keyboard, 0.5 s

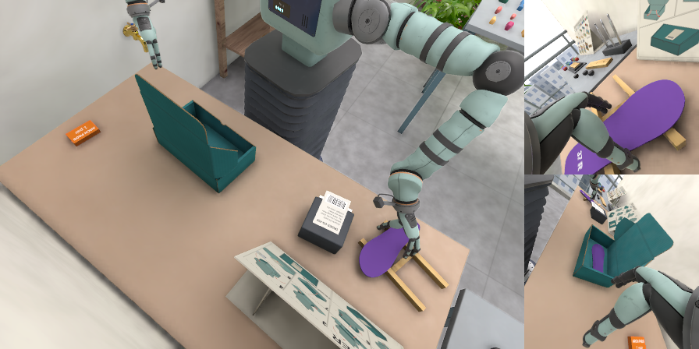R -303 651 825, 0 100 0, 33 0 -94, 81, tips 13 -11 103, 18 88 105, 4 90 105. L 422 803 274, -17 98 -12, -61 -1 79, 81, tips 13 10 103, 18 -89 104, 4 -90 105. Base. Camera 1645, 5 86 51, 100 -6 0

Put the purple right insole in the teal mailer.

L> f10
